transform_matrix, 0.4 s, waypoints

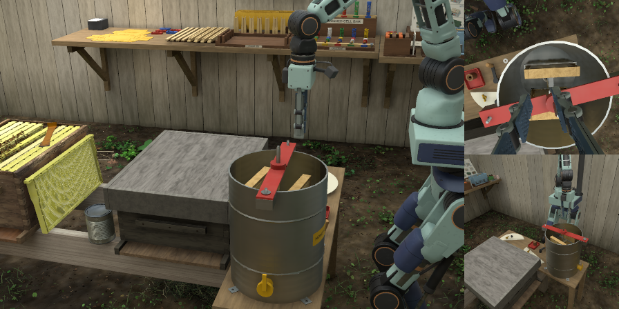R 408 246 481, 0 1 -100, 1 100 1, 34. Base. Camera 232 1605 1000, 24 -88 -40, -97 -25 -2
matrix: -1.000 0.011 0.002 0.408 0.011 1.000 0.008 0.246 -0.001 0.008 -1.000 0.481; gripper: 0.034
base: 0.000 0.000 0.000

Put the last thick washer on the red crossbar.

matrix: -1.000 0.012 -0.004 0.363 0.012 1.000 0.000 0.114 0.004 0.000 -1.000 0.450
